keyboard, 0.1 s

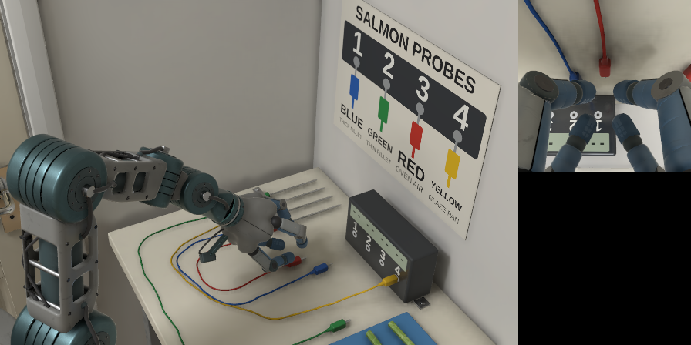R 54 886 986, 64 71 30, 15 -50 85, 31, tips 0 -25 157, 25 0 157, 0 25 157, -25 0 157. Camera 1826, 0 59 81, 100 0 0

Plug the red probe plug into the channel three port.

> d2 f7 w1
